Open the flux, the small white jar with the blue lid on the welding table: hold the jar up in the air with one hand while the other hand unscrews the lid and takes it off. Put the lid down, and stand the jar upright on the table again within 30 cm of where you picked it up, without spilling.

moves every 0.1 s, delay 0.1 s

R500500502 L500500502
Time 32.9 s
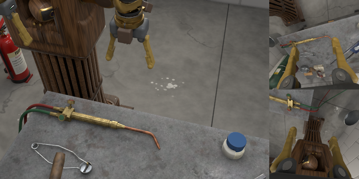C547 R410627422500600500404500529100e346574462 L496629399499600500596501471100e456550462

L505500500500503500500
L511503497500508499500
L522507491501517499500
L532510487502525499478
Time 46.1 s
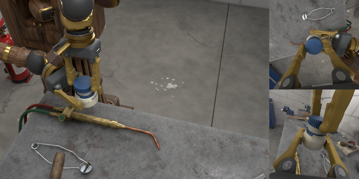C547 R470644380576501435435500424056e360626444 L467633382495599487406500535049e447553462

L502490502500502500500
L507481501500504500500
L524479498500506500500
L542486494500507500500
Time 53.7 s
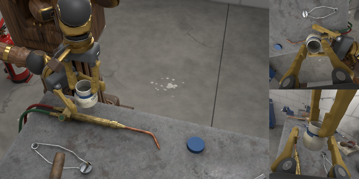C547 R469644380576501435435500424090e360626444 L466635382497599490404500527042e448554460

L520499486500498500500
L537501478500495500500
L552503473499494500500
L564509478499492500500
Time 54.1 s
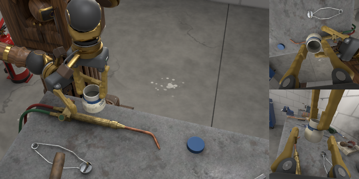C547 R469644380576501435435500424090e360626444 L474636376497600491403500524042e451555455

L571513486499492500500
R501498502 L575515493499492500500
L577516495499492499500
L577517496499492499500
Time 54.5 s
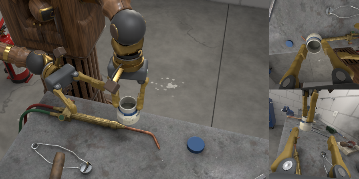C547 R469644380576501435435500424090e360626444 L498640370497599490401499515042e466557444

L577517496500492499500
L576516496500492499500
L577516496499492499500
L576516496499492499500
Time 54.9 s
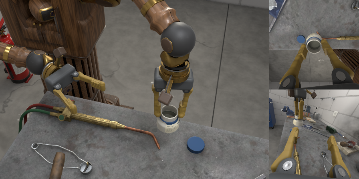C547 R470644380576501435435500424090e360626444 L524646368499600490400499505042e482563436

L576517496499492499500
L576517496499492499500
L574519497499491499500
L566528498499491500500
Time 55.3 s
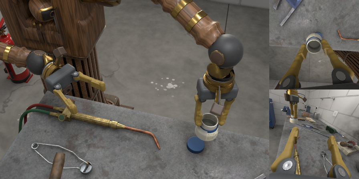C547 R469644380576501435435500424090e360626444 L551653366500600490400499495042e500574429

L555538499499492500500
L536542501499493500500
L519539502499495499500
L505529503
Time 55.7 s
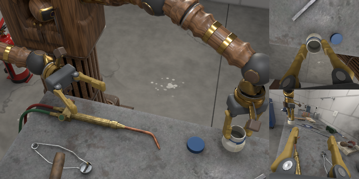C547 R470644380576501435435500424090e360626444 L569666364500600491401499486042e517593426

L499520503499498499500
L498511503
hold
L498501503
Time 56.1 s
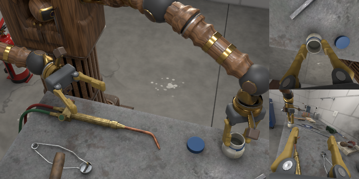C547 R470644380576501435435500424090e360626444 L570673364502599490401500484042e518597425

hold
hold
L499501503500500500528
hold
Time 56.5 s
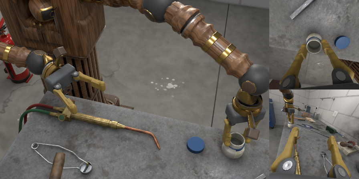C547 R470644380576501435435500424090e360626444 L570673364502599490401500484042e518597425

hold
hold
hold
hold
L498494503
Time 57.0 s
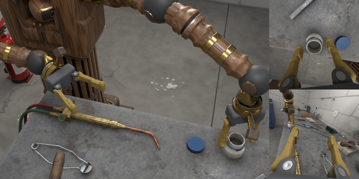C547 R470644380576501435435500424090e360626444 L570673364502599490401500484070e518597425

L498485504
L496471507
L492458511
L487451517
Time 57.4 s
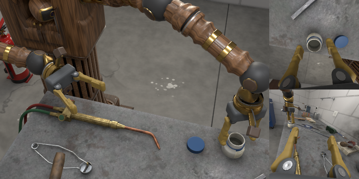C547 R470644380576501435435500424090e360626444 L569669365502599490401500484070e517595425

L483450522
L483457524
L485468522
L489480516
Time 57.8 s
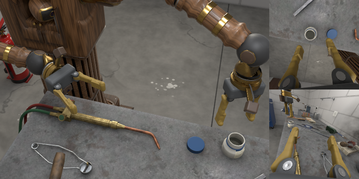C547 R470644380576500435435500424090e360626444 L565653370502599489401500484070e511580431

L494490510
hold
hold
hold
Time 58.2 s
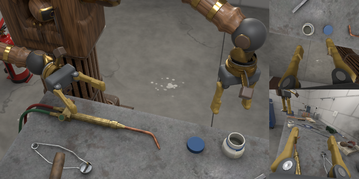C547 R470644380576501435435500424090e360626444 L562648374502599490401500484070e508574433

hold
hold
hold
hold
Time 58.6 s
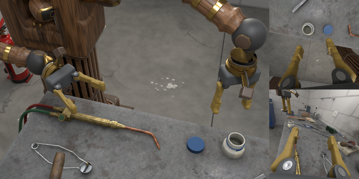C547 R470644380576501435435500424090e360626444 L562648374502599490401500484070e508574433

hold
hold
hold
hold
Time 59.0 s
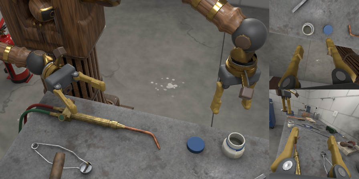C547 R470644380576501435435500424090e360626444 L562648374502599490401500484070e508574433

hold
hold
hold
hold
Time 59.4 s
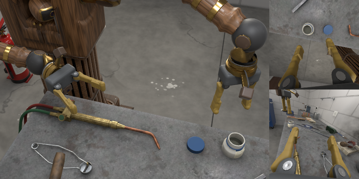C547 R470644380576501435435500424090e360626444 L562648374502599490401500484070e508574433

hold
hold
hold
hold
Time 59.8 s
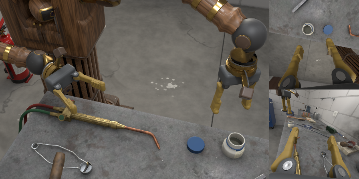C547 R470644380576501435435500424090e360626444 L562648374502599490401500484070e508574433

done
